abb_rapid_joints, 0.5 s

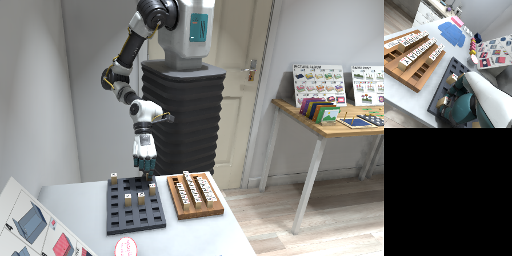R joints -30 20 116 -6 -51 37, 300 -341 28, 4 -2 -100, 94 -34 5, 4, tips 15 33 124, 15 60 126, 7 44 71, -10 40 62, -21 39 56. Torso joints 460. Base. Camera 1031 -716 578, -73 55 -41, 57 82 7
MoveAbsJ [-29.7,19.8,115.8,-5.7,-51.2,37.3], vmax, fine, tool0;
g_MoveTo 4.4;
Set_thumb [15.0,32.7,124.4];
Set_index [15.5,60.5,125.7];
Set_middle [6.6,43.7,71.1];
Set_ring [-9.8,40.1,62.3];
Set_little [-20.8,39.1,56.3];
Set_torso [459.7];
Set_base [0.0,0.0,0.0];

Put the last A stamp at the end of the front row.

MoveAbsJ [-30.9,25.5,125.0,-0.8,-58.0,36.6], vmax, fine, tool0;
g_MoveTo 0.0;
Set_thumb [16.0,44.8,120.6];
Set_index [17.4,49.0,121.9];
Set_middle [6.6,43.8,66.1];
Set_ring [-9.7,40.6,58.0];
Set_little [-20.7,39.9,52.7];
Set_base [-0.1,0.0,0.0];
